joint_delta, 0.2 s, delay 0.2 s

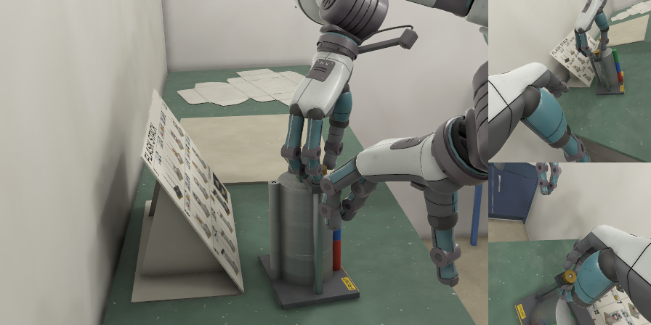R joints 134 17 -98 113 73 -59 58, 590 213 244, 1 -2 -100, 69 73 -1, 32, tips 21 32 153, 34 85 154, 8 85 154. L joints 82 99 -52 107 134 -60 -46, 552 501 261, 3 -23 -97, -66 73 -19, 119, tips 22 14 152, 30 -130 154, 6 -130 154. Torso joints 449. Base. Camera 734 1163 620, -3 -93 -36, -100 4 -4

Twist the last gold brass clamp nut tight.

R472525512433737610020501t500500500i500500500m500500500 L501498503499498498503500 B500500500
